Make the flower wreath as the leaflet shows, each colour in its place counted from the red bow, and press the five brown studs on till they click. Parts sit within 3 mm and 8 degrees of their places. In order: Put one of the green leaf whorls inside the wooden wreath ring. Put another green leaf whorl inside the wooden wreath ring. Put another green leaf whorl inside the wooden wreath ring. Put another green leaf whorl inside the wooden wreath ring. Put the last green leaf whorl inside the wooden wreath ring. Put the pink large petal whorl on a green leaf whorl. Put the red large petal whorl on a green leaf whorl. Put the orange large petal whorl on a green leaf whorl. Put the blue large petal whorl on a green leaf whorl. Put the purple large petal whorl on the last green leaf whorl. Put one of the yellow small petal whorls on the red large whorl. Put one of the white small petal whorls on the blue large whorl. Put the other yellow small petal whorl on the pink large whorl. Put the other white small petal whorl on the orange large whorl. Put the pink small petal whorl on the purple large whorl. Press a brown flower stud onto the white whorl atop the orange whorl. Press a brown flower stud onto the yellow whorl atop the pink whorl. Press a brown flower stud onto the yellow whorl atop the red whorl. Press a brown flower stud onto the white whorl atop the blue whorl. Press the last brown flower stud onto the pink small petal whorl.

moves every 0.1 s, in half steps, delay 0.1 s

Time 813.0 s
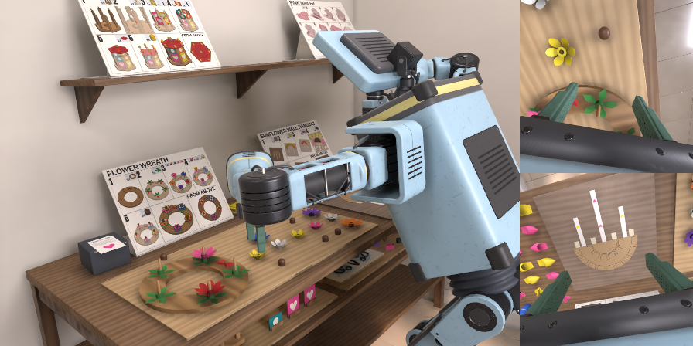C515 R607586681500600500430500428110e682529663 L493631537500600500529500404081e493572462

L578512581501510498500
L578510581501510498500
L579512580500510500500
L579512580502508501500
L579512580503508499500e482508627
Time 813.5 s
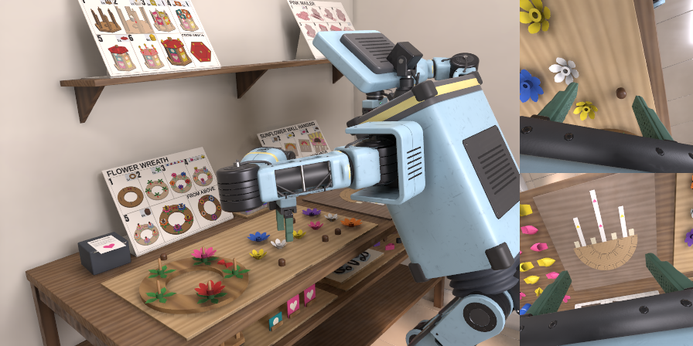C515 R607586681500600500430500428110e682529663 L512634557500600499521499402081e483574486

L580510578501510498500
L580510578500510500500
L582512577500510500500
L582512577501508498500
L581510574501508498500
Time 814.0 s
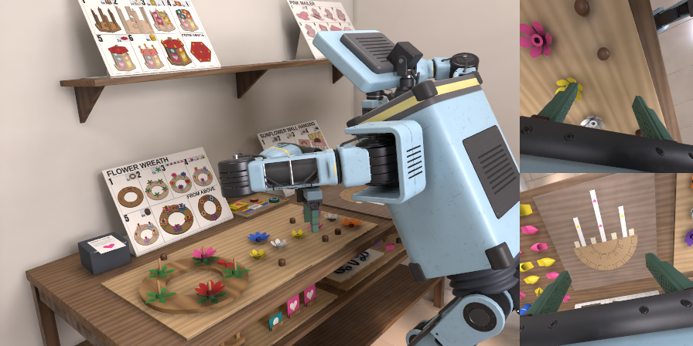C515 R607586681500600500430500428110e682529663 L536637580500600499512499401081e483579528

L581512574502510501500e542510614
L583512575502510501500e551508609
L582512572501510498500e558512599
L580512567501510498500
L569514558502510501500
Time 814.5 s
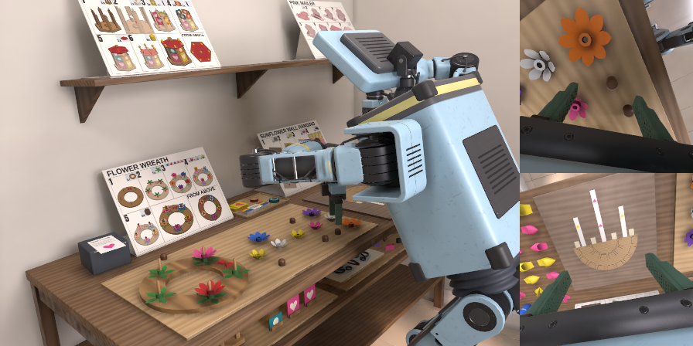C515 R607586681500600500430500428110e682529663 L556640598500600499504499400081e494581552

L555514545502508501500
L535514530501506498500
L521512518501504498500
hold
L502502501
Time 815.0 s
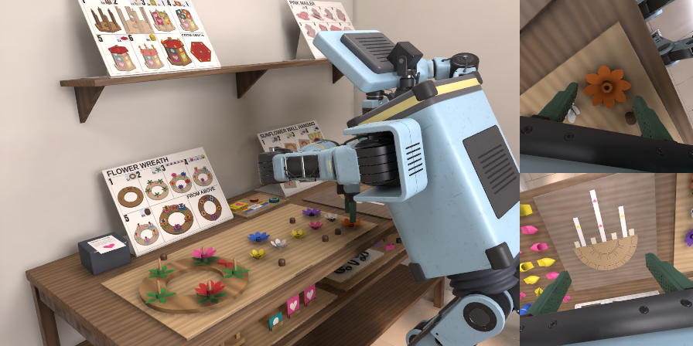C515 R607586681500600500430500428110e682529663 L570644609500600500497500400081e505584565

hold
hold
L500506500
L501512498500502500500
L502518496
L501522498
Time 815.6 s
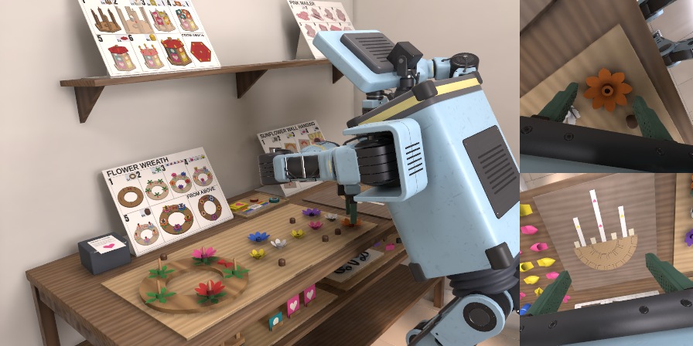C515 R607586681500600500430500428110e682529663 L570645608500600500497500400081e506586565

L498520499
L498512499
L500506500
hold
L500500500
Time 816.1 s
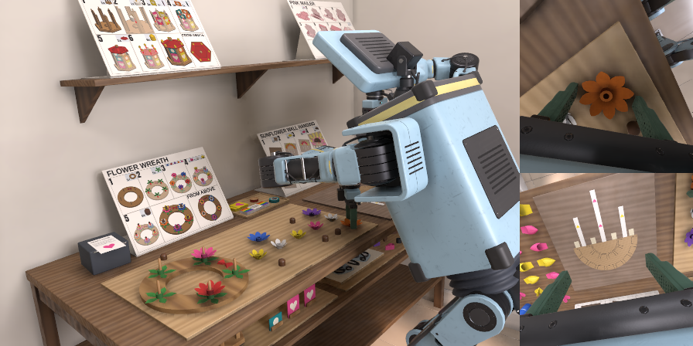C515 R607586681500600500430500428110e682529663 L570649608500600500497500400081e506587564

L500500500500500500475
hold
hold
hold
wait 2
L494486498500498500500
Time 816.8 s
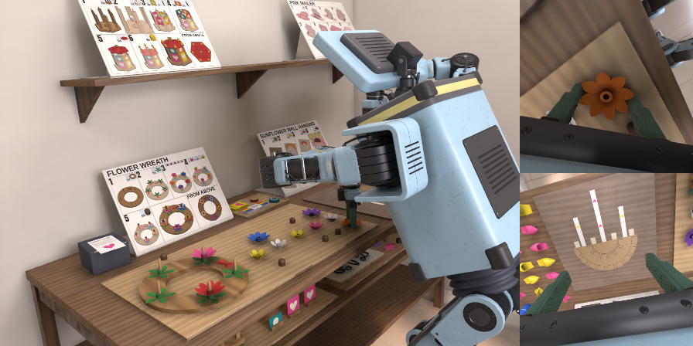C515 R607586681500600500430500428110e682529663 L570649608500600500497500400068e506587564

L486472492
L464454482500496500500
L444446469500494500500
L424454459500494500500
L411468453500494500500
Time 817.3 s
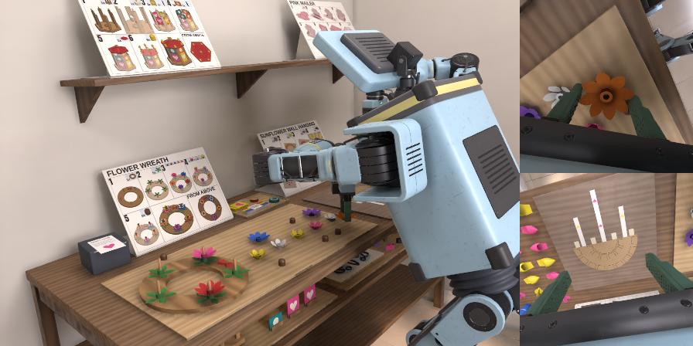C515 R607586681500600500430500428110e682529663 L561639603500600501500501400068e496581555

L406482451498494499500
L405488448497494501500
L405490448499494502500e456482400
L405490448e464480397
L405492448500496500500e474484399
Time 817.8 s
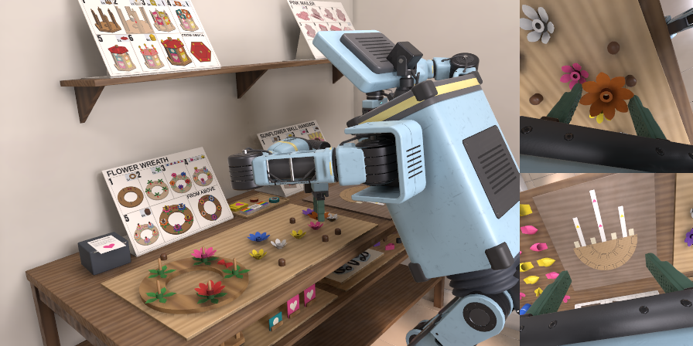C515 R607586681500600500430499428110e682529663 L535634590500600501505500400068e483576528

L405492448498494499500
L405490448500494500500
L404490450499494502500
L404490450499494502500
L402490449499494502500
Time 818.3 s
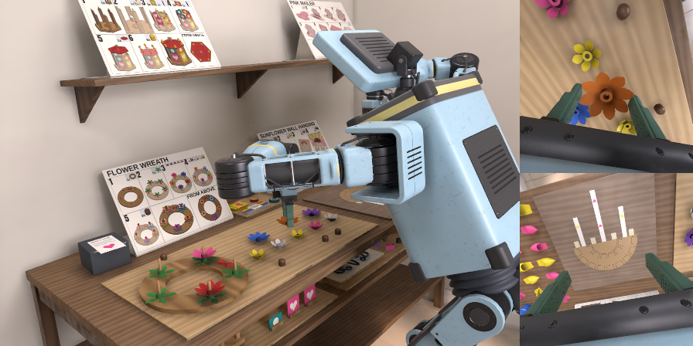C515 R607586681500600500430500428110e682529663 L509632576500600500510500401068e480574502

L403490447500494500500
L405490448500494500500e511486429
L405490448500494500500
L405490448499494502500
L405492448
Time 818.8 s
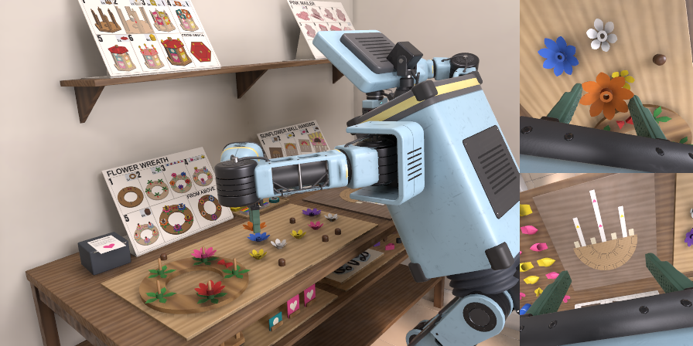C515 R607586681500600500430500428110e682529663 L483629562500600501516500401068e483572483

L405492448499496502500
L405494448500494500500
L405496448500494500500
L405498448499494502500
L405498448499494502500e503492493
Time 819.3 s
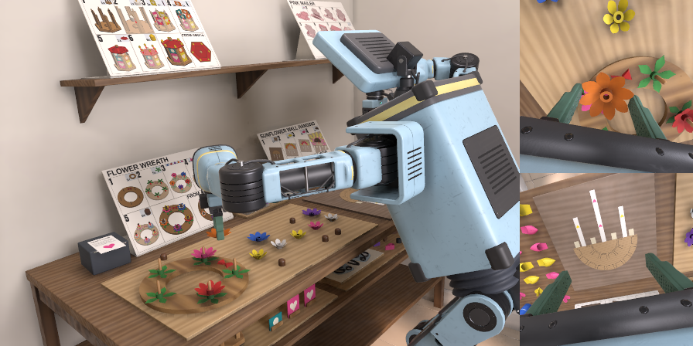C515 R607586681500600500430500428110e682529663 L457628549501600500520500402068e486572476

L405500448499494502500
L404500450499494502500
L406504451499494502500
L411506453499494502500
L424508459499494502500
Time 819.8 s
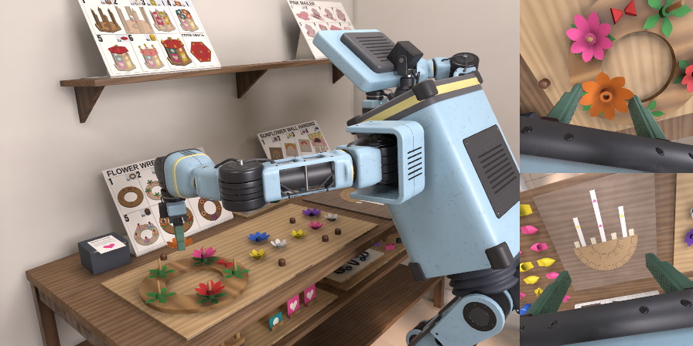C515 R607586681500600500430500428110e682529663 L432628535500600500526500403068e485571479

L440506468499496502500
L457504479499496502500
L474502489
L489500495
hold
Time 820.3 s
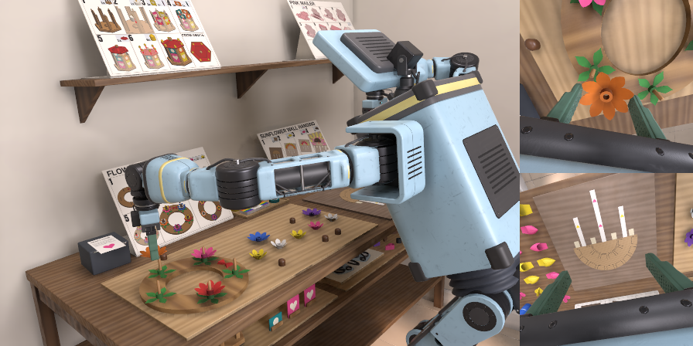C515 R607586681500600500430500428110e682529663 L419629528500600500529500404068e483572484

hold
L501500509
L504502517
L507506525
L508508527
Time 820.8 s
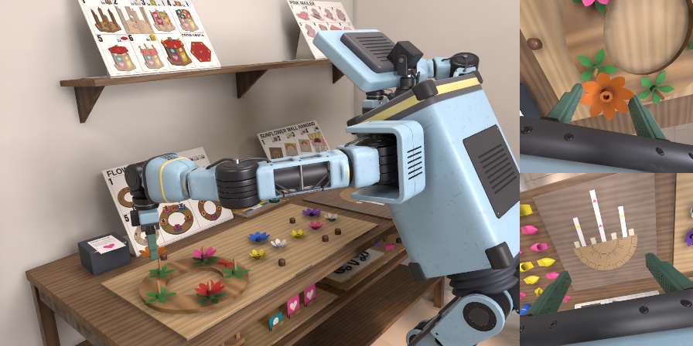C515 R607586681500600500430500428110e682529663 L420629531500600500529500404068e483572486

L506508527
L504508521
L503510514
L501510507
L501510503
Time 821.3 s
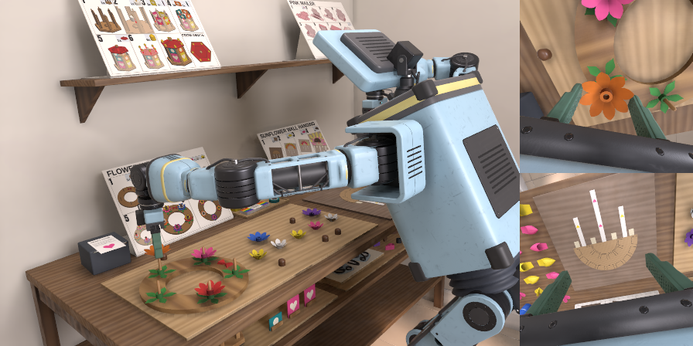C515 R607586681500600500430500428110e682529663 L421632536500600500529500404068e482573488

L501510503
L501512503
L500516500
L500522500
L500528500
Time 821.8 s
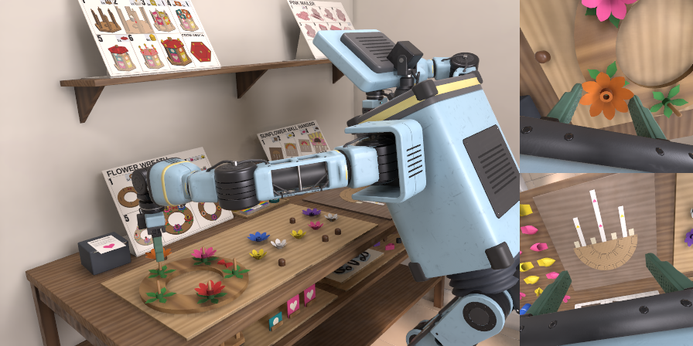C515 R607586681500600500430500428110e682529663 L421635537500600500529500404068e482575489

L500530500
L500526500
L500520500
L498514499
hold
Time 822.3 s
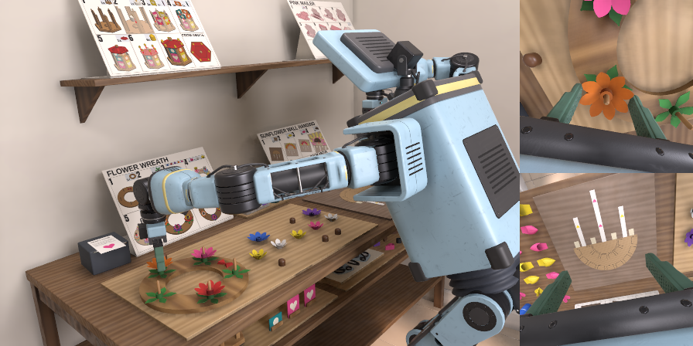C515 R607586681500600500430500428110e682529663 L421642537500600500529500404068e482577490

L500502500
hold
hold
L500500500500500500514
L500500500500500500510
hold
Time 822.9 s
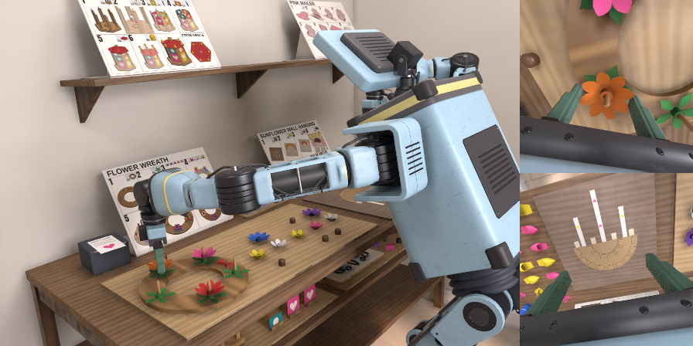C515 R607586681500600500430500428110e682529663 L421642537500600500529500404070e482577490

hold
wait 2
L500486500
L502470501e497482497
L505444504500498500500
L515428511500496500503
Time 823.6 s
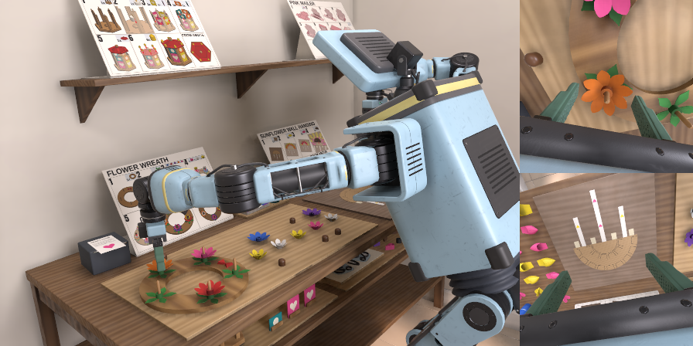C515 R607586681500600500430500428110e682529663 L421638537500600500529500404078e482574489

L540440533500496500500
L567470553501496498500
L579494564501494498500
L583506566500494500500
L583512564500494500500
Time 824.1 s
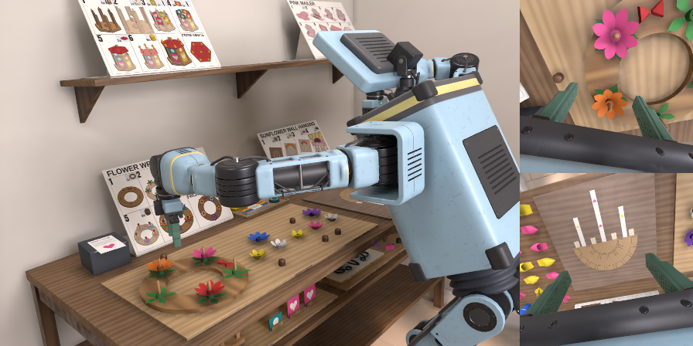C515 R607586681500600500430500428110e682529663 L436628548500600500534500406081e483572486

L583512564501494498500e496500514
L583514566501494498500e494498524
L583516566501496498500
L581520565501496498500
L581524565500494500500
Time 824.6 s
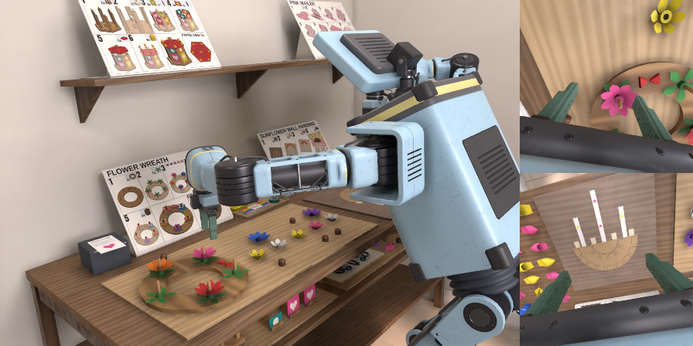C515 R607586681500600500430500428110e682529663 L459632566500600500538500408081e481573492

L580528563500494500500
L580530563500494500500
L578530562501494498500
L573530558501496498500e500510556
L562524548500496500500
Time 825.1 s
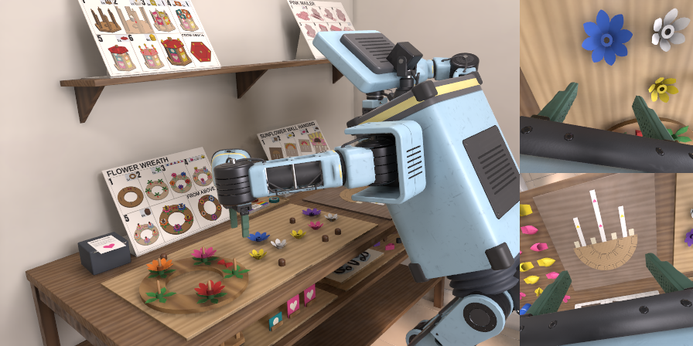C515 R607586681500600500430500428110e682529663 L480640582500600500544500410081e480577506

L549518538500494500500
L535514526
L520508515
L510504507500498500500
hold
